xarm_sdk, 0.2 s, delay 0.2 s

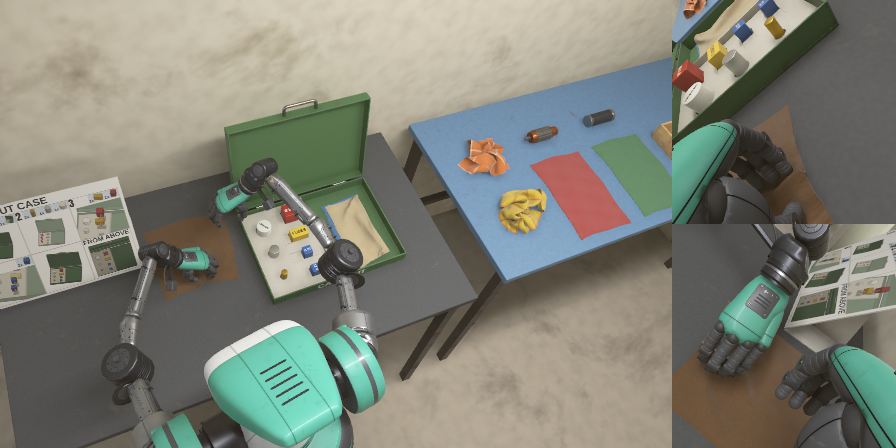R 633 -191 150, 0 0 -100, 20 98 0, 47, tips 15 16 124, 21 78 125, 4 77 126, -12 78 122, -28 80 109. L 574 -54 14, 0 -2 -100, 17 99 -2, 27, tips 16 -35 121, 21 -77 125, 4 -78 124, -12 -81 121, -27 -83 109. Base. Camera -245 205 1637, 40 -37 -83, -53 -84 12
right.set_servo_cartesian([633.4, -190.5, 150.0, 179.7, 0.0, 168.7])
right.set_gripper_position(412)
right.move_thumb(15.1, 16.0, 124.2)
right.move_index(21.2, 77.5, 125.3)
right.move_middle(3.6, 77.5, 125.5)
right.move_ring(-12.4, 77.9, 121.5)
right.move_little(-27.9, 80.4, 109.4)
left.set_servo_cartesian([574.3, -54.3, 14.4, -179.0, 0.3, 170.2])
left.set_gripper_position(242)
left.move_thumb(16.4, -35.2, 120.8)
left.move_index(20.8, -76.9, 125.2)
left.move_middle(4.4, -78.2, 124.3)
left.move_ring(-12.4, -81.2, 121.4)
left.move_little(-27.4, -82.7, 109.2)
base.move(0.0, 0.0, 0.0)

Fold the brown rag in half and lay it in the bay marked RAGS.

right.set_servo_cartesian([633.8, -190.8, 149.8, 179.7, 0.0, 168.7])
right.set_gripper_position(410)
right.move_thumb(15.2, 15.8, 124.2)
right.move_index(21.2, 77.0, 125.3)
right.move_middle(3.6, 76.9, 125.5)
right.move_ring(-12.4, 77.4, 121.5)
right.move_little(-27.9, 80.6, 109.4)
left.set_servo_cartesian([575.8, -46.6, 10.5, -179.2, 0.2, 170.2])
left.set_gripper_position(342)
left.move_thumb(15.1, -19.3, 124.0)
left.move_index(20.9, -76.9, 125.5)
left.move_middle(4.5, -77.8, 124.8)
left.move_ring(-12.4, -78.9, 121.5)
left.move_little(-27.5, -80.9, 109.3)
base.move(0.0, -0.1, 0.0)
